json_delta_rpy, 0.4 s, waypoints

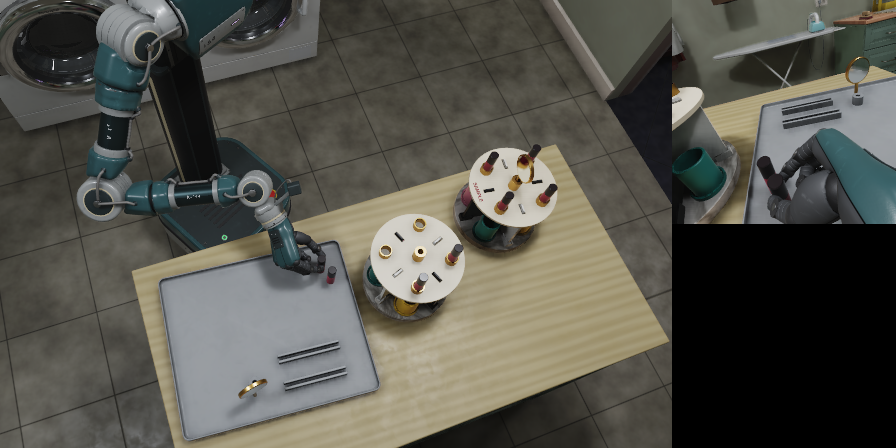R 563 -159 879, 61 43 -67, 58 -81 1, 6, tips 15 30 124, 16 59 125, 6 43 71, -10 40 63, -21 39 57. Base. Camera 853 -566 2175, -23 35 -91, 75 66 7

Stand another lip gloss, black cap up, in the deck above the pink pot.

{"arm": {"position": {"x": -0.7, "y": 0.0, "z": 34.0}, "grip": 0.00, "thumb": {"thumb_x": 1.1, "thumb_y": 15.0, "thumb_z": -4.6}, "index": {"index_x": 1.9, "index_y": -13.7, "index_z": -4.8}, "middle": {"middle_x": 0.0, "middle_y": 0.2, "middle_z": -4.9}, "ring": {"ring_x": 0.1, "ring_y": -0.1, "ring_z": -4.9}, "little": {"little_x": 0.3, "little_y": 0.1, "little_z": -3.8}}, "base": {"forward": 0.0, "left": 0.2, "turn_left": 0.0}}
